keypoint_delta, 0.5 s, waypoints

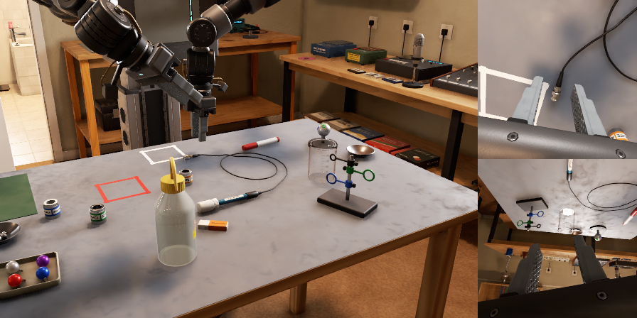R -101 235 892, 66 69 30, -60 25 76, 40. L -118 439 1247, -6 100 -3, 53 0 -85, 36. Base. Camera 504, 0 38 92, 100 0 0

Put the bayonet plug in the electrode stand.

R503501498501498501500499500 L509552498499500499500500500
